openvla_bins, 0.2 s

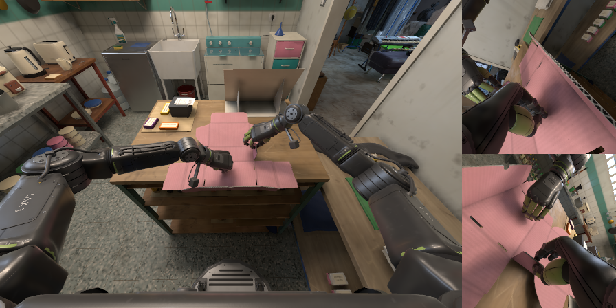R 119 -39 692, 1 39 92, -100 5 -1, 12, tips 18 49 121, 24 61 123, 4 91 125, -13 91 122, -27 83 109. L -30 70 670, 1 36 93, -100 1 0, 0, tips 13 -47 118, 22 -43 123, 3 -48 125, -12 -51 122, -28 -53 109. Base. Head 0 48. Camera 564, 0 -67 -74

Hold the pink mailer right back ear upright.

128 134 117 128 128 128 0 128 128 128 128 128 128 128 128 128 128 128 128 128 128 128 128 128 128 128 128 128 0 128 128 128 128 128 128 128 128 128 128 128 128 128 128 128 128 128 128 128 128
